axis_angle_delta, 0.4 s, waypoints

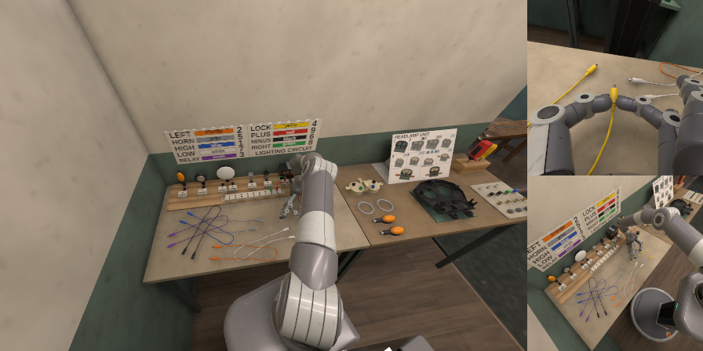R 432 -278 56, -80 36 -49, 31 93 17, 4, tips 0 -16 159, 30 98 175, 0 11 161, -30 97 176. Base. Camera 14 123 890, 64 -29 -71, -41 -91 0

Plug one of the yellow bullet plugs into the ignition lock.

position: 0.7 0.2 1.6; rotation: -0.10 -0.99 0.00 3.1; gripper: 0.0; thumb: 0.0 0.8 -0.5; index: 0.0 -0.4 0.1; middle: 0.0 -1.3 -0.8; ring: 0.0 -0.2 0.1
base: 0.0 0.0 0.0
